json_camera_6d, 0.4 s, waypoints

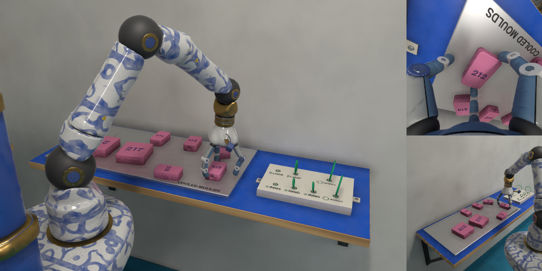R 53 101 1167, -6 91 41, -93 -20 30, 92, tips 0 -49 147, 50 28 147, -48 27 146. Base. Camera 584, 0 -92 -40
{"arm": {"position": [0.053, 0.101, 1.167], "rotation": [-0.351, 0.365, -0.862, -0.934, -0.195, 0.298], "gripper": 0.092, "thumb": [0.000, -0.049, 0.147], "index": [0.050, 0.028, 0.147], "middle": [-0.048, 0.027, 0.146]}, "base": [0.000, 0.000, 0.000]}

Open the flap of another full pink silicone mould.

{"arm": {"position": [0.053, 0.101, 1.166], "rotation": [-0.351, 0.365, -0.862, -0.934, -0.195, 0.298], "gripper": 0.080, "thumb": [0.000, -0.037, 0.141], "index": [0.045, 0.025, 0.146], "middle": [-0.043, 0.025, 0.146]}, "base": [0.000, 0.000, 0.000]}
